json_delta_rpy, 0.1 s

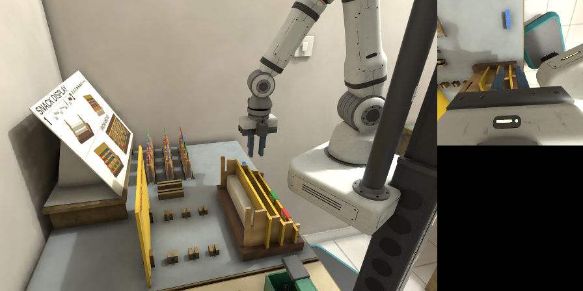R 240 266 125, -1 1 -100, -42 -91 0, 24. Base. Camera -288 836 537, 70 -55 -45, -62 -79 0

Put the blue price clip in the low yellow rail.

{"arm": {"position": {"x": 18.8, "y": -8.3, "z": -6.6}, "grip": 0.25}}
